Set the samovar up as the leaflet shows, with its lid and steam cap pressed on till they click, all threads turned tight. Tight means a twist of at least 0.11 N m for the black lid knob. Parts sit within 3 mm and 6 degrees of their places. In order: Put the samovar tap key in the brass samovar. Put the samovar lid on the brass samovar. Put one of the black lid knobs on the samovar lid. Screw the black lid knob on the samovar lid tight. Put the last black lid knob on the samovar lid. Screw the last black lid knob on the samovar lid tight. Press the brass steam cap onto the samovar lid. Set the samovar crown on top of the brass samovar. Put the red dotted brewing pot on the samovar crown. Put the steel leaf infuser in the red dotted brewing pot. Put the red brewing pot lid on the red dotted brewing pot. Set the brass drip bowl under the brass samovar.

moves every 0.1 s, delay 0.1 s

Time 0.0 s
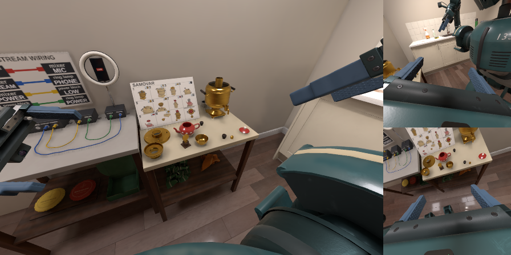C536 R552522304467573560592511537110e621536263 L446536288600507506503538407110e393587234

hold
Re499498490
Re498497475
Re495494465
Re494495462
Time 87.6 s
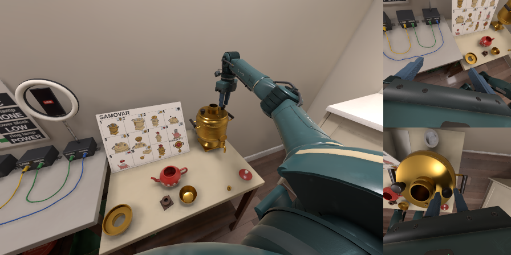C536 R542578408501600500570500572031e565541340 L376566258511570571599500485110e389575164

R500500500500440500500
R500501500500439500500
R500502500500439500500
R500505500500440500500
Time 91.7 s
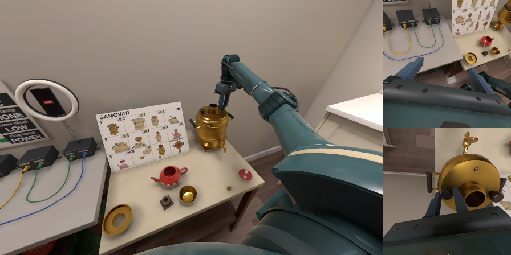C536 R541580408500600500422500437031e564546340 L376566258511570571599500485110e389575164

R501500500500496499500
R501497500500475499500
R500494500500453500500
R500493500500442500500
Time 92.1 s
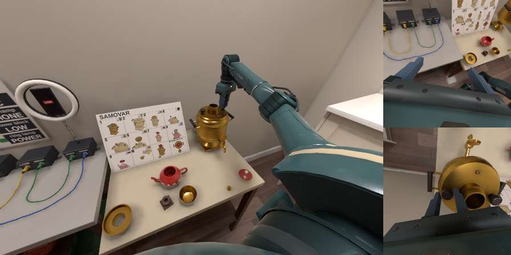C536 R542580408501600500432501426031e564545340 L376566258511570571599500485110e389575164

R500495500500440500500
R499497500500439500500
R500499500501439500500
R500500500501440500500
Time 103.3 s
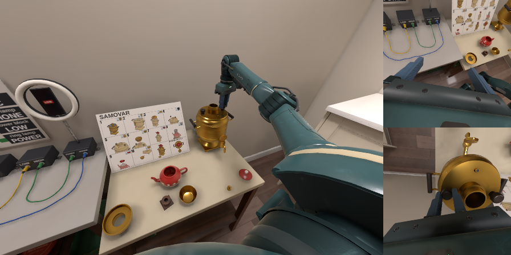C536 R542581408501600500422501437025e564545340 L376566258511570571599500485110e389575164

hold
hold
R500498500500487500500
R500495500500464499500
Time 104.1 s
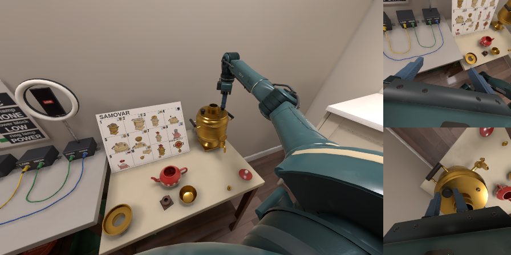C536 R542578408501600499489499401031e564543340 L376566258511570571599500485110e389575164

R500500500501441500500
R501500500500441500500
R500500500500441500500
R499500500501441500500
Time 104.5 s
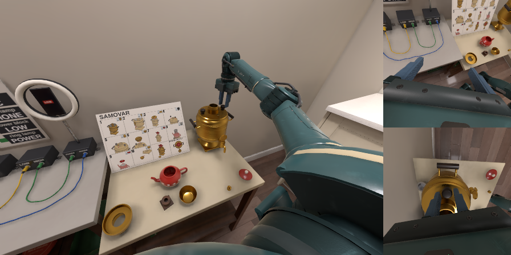C536 R542578408501600499569499428031e564542340 L376566258511570571599500485110e389575164

R500500500501442500500
R500500500500441500500
R500500500500441500500
R500500500501441500500
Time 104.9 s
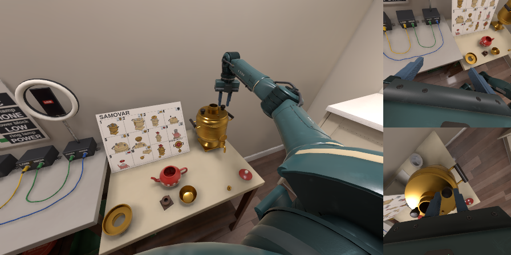C536 R542578408501600499600499506031e565541340 L376566258511570571599500485110e389575164

R500500500501441500500
R500500500500441500500
R500500500500441500500
R500500500500441500500
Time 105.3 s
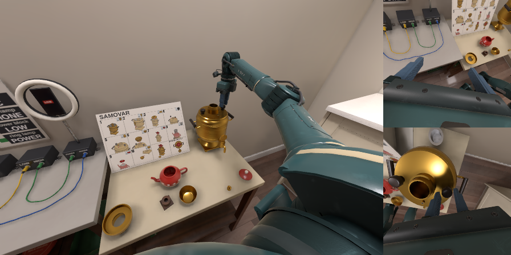C536 R542578408501600499559500581031e565541340 L376566258511570571599500485110e389575164

R500500500501441500500
R500500500501441500500
R500500500500441500500
R500500500500441500500
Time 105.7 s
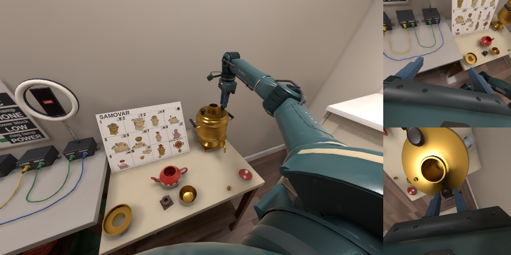C536 R542578408501600500476500597031e566540340 L376566258511570571599500485110e389575164

R500501500500441500500
R500503500501441500500
R500505500501441500500
R500507500500441500500
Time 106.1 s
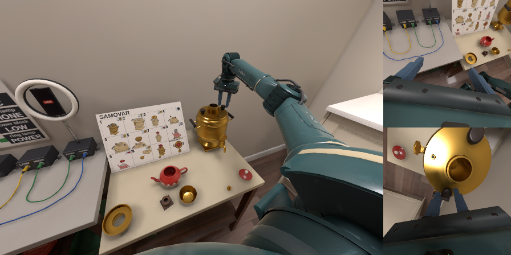C536 R542579408500600500410500544031e566540340 L376566258511570571599500485110e389575164

R500506500500454500494
R499504500500477500500
R500501500500494500494
hold
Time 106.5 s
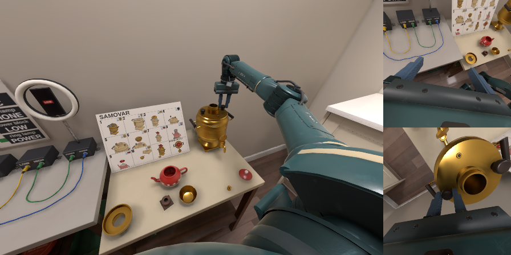C536 R542581409500600500400500493026e566540339 L376566258511570571599500485110e389575164

R500501500500500500494
R500501500500500500494
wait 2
R500501500500524500500
R500501500500547500500
R500501500499555500500
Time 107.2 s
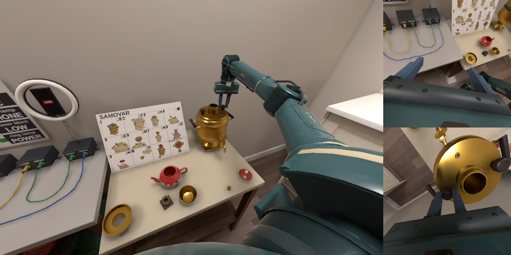C536 R542581409500600500400500506025e567540339 L376566258511570571599500485110e389575164

R500501500499556500500
R500501500499557500500
R500501500500556500500
R500501500500556500500
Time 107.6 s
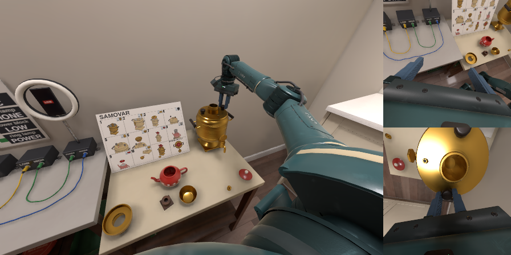C536 R542581409500600500437500577025e566541339 L376566258511570571599500485110e389575164

R500501500499557500500
R499501501499557500500
R499501501499557500500
R500501501500556500500
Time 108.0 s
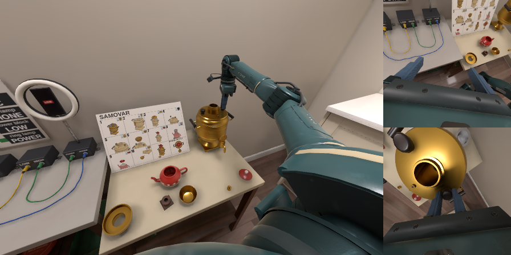C536 R542581409501600500515500599025e566542340 L376566258511570571599500485110e389575164

R500501501500556500500
R500501501500557501500
R500501501500557501500
R500501501500556500500
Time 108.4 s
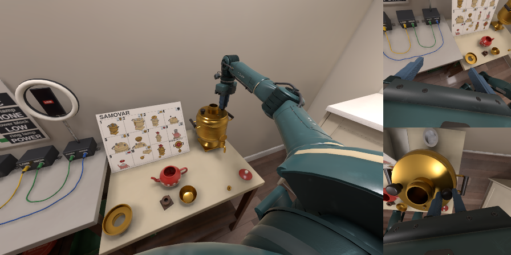C536 R542581408501600500583499555025e566542340 L376566258511570571599500485110e389575164

R500501501499556500500
R500501501500557501500
R500501501500557500500
R500501501500557500500
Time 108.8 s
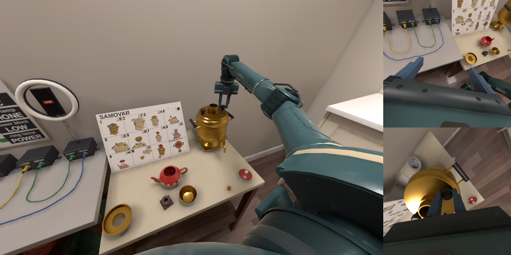C536 R542581408501600500597499476025e566543340 L376566258511570571599500485110e389575164

R500501501500556500500
R500501501500556500500
R500501501500555500500
R500501501500548500500
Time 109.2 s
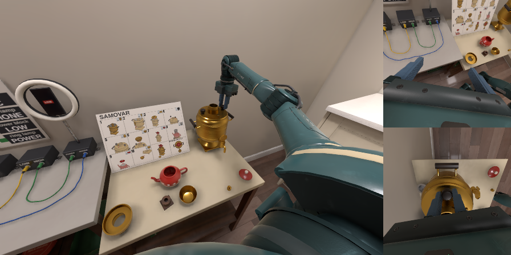C536 R542581408501600500547499412025e565544340 L376566258511570571599500485110e389575164

R500501501500540500500
R500501501500535500500
R500501501500535501500
R500501501500535501500
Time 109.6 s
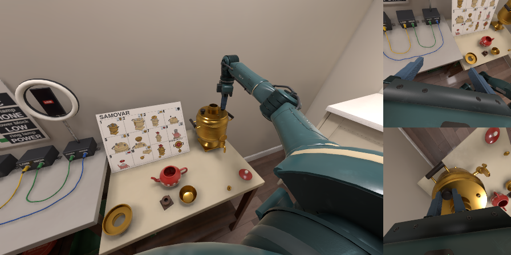C536 R542581408501600500487500401025e565544340 L376566258511570571599500485110e389575164

R500501501500533500500
R500501501500521500500
R500501501500509500500
hold
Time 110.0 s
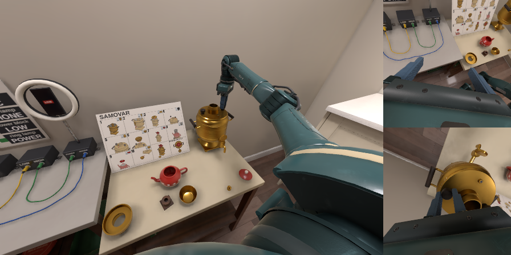C536 R541581409501600500447500415025e565545340 L376566258511570571599500485110e389575164

hold
R501501500500500500510
R501501500500500500507
hold
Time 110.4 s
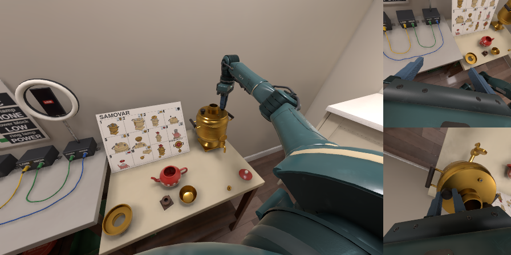C536 R542581409501600500445500416027e565545340 L376566258511570571599500485110e389575164

hold
R499498500
R500490500
R500483499500498500504
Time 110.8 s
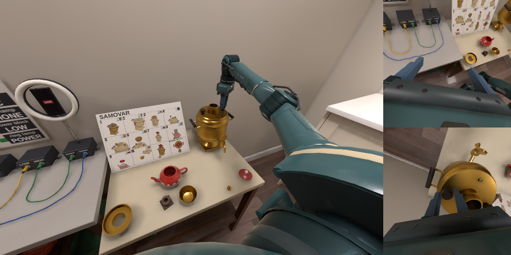C536 R542580408501600500445500416032e565544340 L376566258511570571599500485110e389575164

R501485493500493498500
R503492488501487497500e511504496
R504498485501482496500
R504500483501480496500
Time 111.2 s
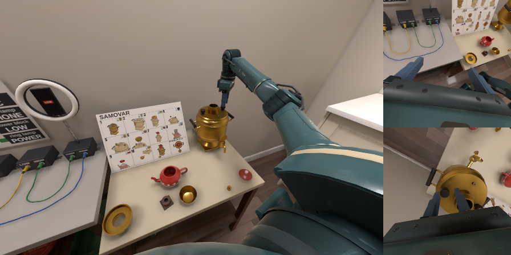C536 R542575405503600501457502410036e567544339 L376566258511570571599500485110e389575164

R503501482501480496500
R504501482501480496500
R504502482501479496500e521499491
R504503481501477496500e523496489
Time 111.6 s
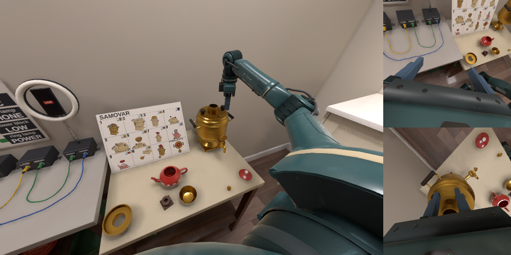C536 R544576398509600504487506401036e575546336 L376566258511570571599500485110e389575164

R504503478501474495500
R504505475502471495500
R504509473503468495500
R505512473504467496500
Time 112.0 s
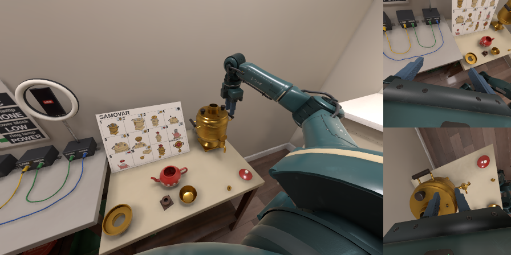C536 R545577388513598512527508404036e586545330 L376566258511570571599500485110e389575164

R504515473505468497500
R503518474505468497500
R502522474506468498500
R502524474507468499500
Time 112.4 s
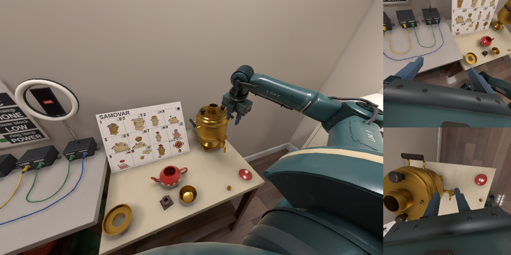C536 R547584377509596525570512429036e599544319 L376566258511570571599500485110e389575164

R501525473507468500500
R501525473507468500500
R501525473507468500500
R500525473507467500500
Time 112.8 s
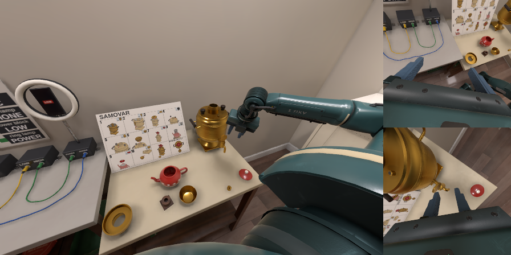C536 R548595365495593536594516471036e611538304 L376566258511570571599500485110e389575164

R500526472508467500500
R500526472508467500500
R500525471508468500500
R500525472508468500500
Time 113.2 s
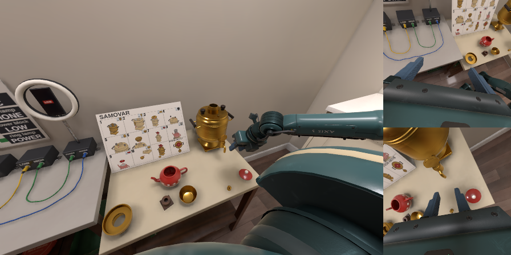C536 R548606353476589539596516521036e616530290 L376566258511570571599500485110e389575164

R500525471507468500500
R501525471507468500500
R501524471508468499500e498490499
R501523472507470499500e495491508
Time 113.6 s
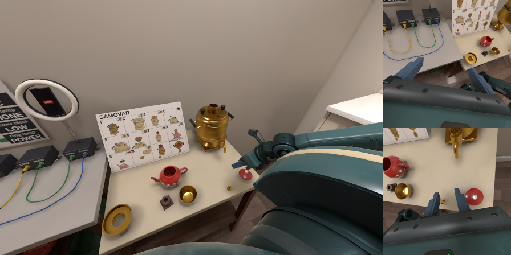C536 R549617340459585533575511565036e616524285 L376566258511570571599500485110e389575164

R500520477506475500500e492490516
R500516482505480500500e495496512
R501513485504483499500
R500513486504484499500
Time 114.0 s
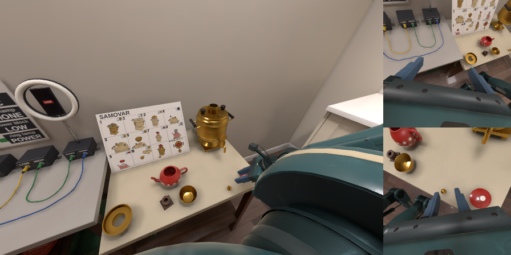C536 R549625330450583524549504587036e614520289 L376566258511570571599500485110e389575164

R496516489503486500500
R493518492502489500500
R493515497502494500500
R495510500
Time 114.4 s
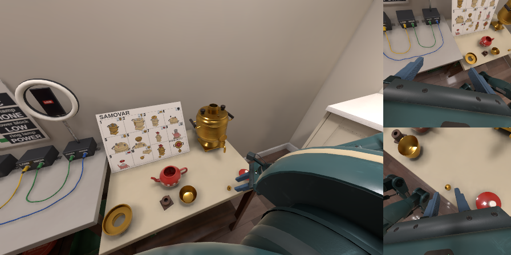C536 R547632326446582518532501595036e616527289 L376566258511570571599500485110e389575164

R497506501
R498503501
hold
R499500500
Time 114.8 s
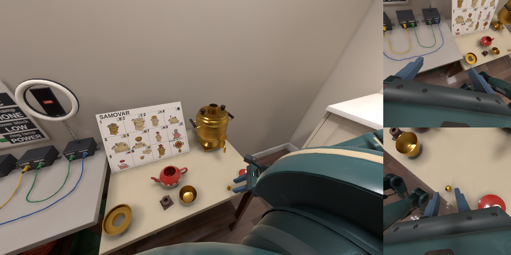C536 R546634327446582518532500595036e615529294 L376566258511570571599500485110e389575164

hold
hold
hold
Re503503496
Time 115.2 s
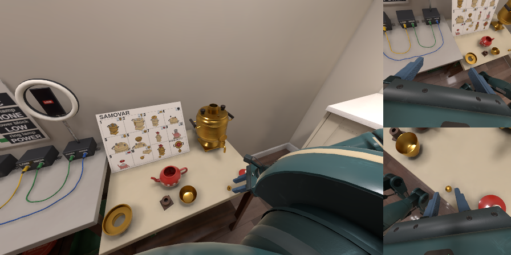C536 R546634327446582518532500595036e614529294 L376566258511570571599500485110e389575164

Re505507491
Re505510489
R501500500e506511486
Re507512484
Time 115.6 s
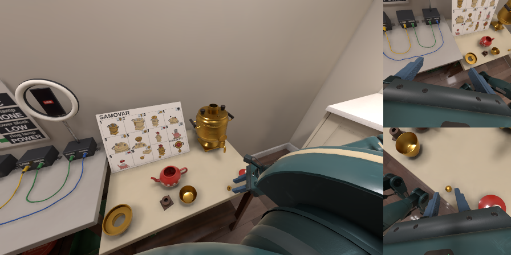C536 R546634327446582518532500595036e616531291 L376566258511570571599500485110e389575164

Re506514484
R500500501e506514484
Re506515483
Re506517481
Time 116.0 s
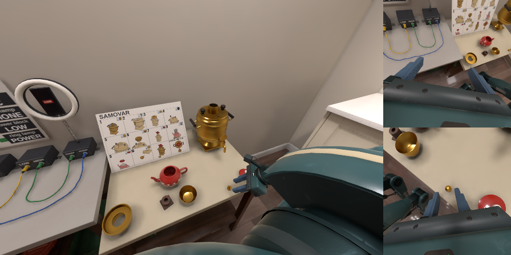C536 R546634327446582518532500595036e619537284 L376566258511570571599500485110e389575164

Re504520480 Le500500501
Re503523478
R500499500e502525476
R500499500500499500500e501525476
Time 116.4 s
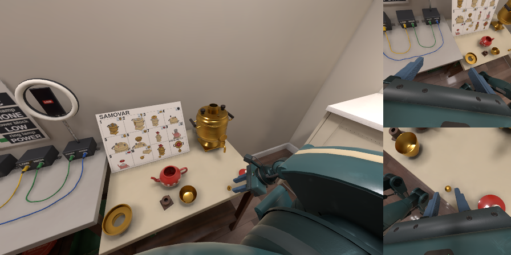C536 R546634327446582518532500595036e621545276 L376566258511570571599500485110e389575164

Re498528477
Re496530476
Re493533475
Re490535475
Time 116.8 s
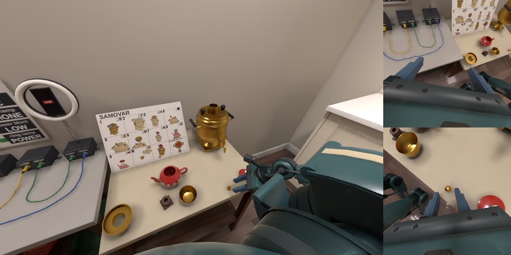C536 R546634327446582518531500595036e620557266 L376566258511570571599500485110e389575164

R501500500e488535476
Re485535478
Re481536479
Re479535482
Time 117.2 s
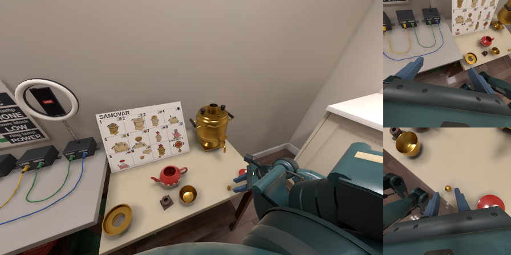C536 R546634327446582518532500595036e615572255 L376566258511570571599500485110e389575164

Re483525488
hold
hold
hold
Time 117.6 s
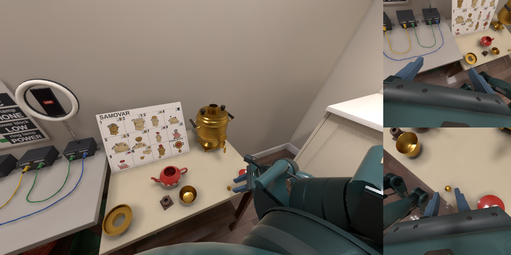C536 R546635327446582518531500595036e608583250 L376566258511570571599500485110e389575164

hold
Re504496502
Re512483508
Re518472514
Re519467517
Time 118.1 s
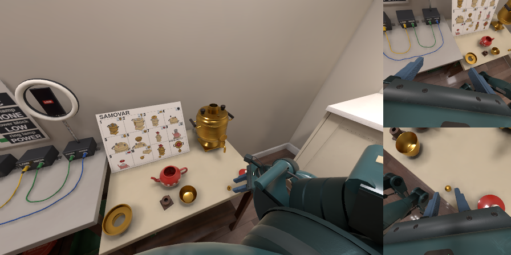C536 R546634327446582518532500595036e611579252 L376566258511570571599500485110e389575164

Re516467519
Re514467520
Re511468522
Re509469522
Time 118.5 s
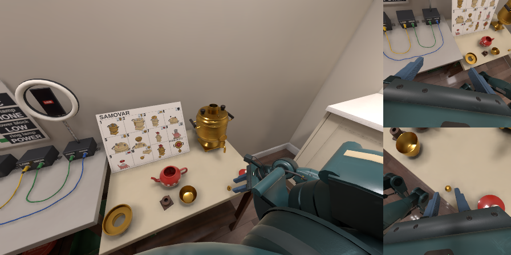C536 R546634327446582518531500595036e618565260 L376566258511570571599500485110e389575164

R499500500e506470524
Re504472523
Re502474522
Re500476522
